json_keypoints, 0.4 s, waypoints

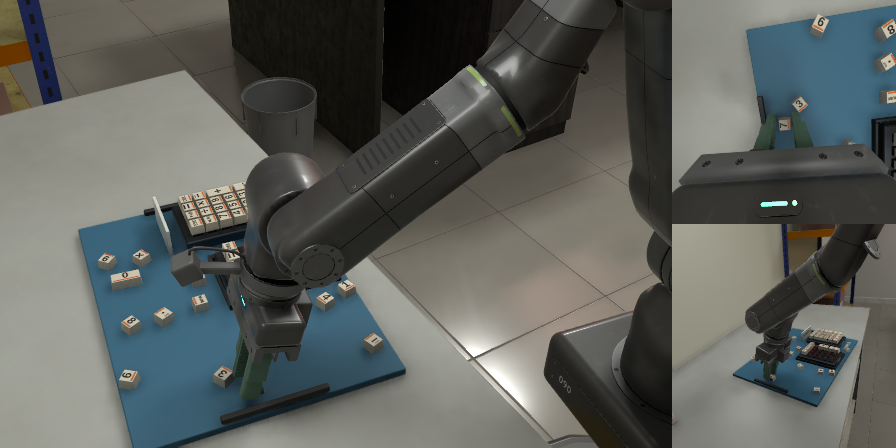R 582 -96 33, 26 0 -97, -2 -100 0, 22. Base. Camera 697 492 685, -28 -75 -60, -94 35 -1
{"arm": {"points": [551.0, -95.9, 148.8, 582.4, -75.4, 32.9, 581.5, -117.4, 32.9]}, "base": [0.0, 0.0, 0.000]}

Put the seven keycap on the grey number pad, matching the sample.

{"arm": {"points": [551.2, -95.7, 155.8, 582.3, -80.0, 39.8, 581.6, -112.5, 39.8]}}
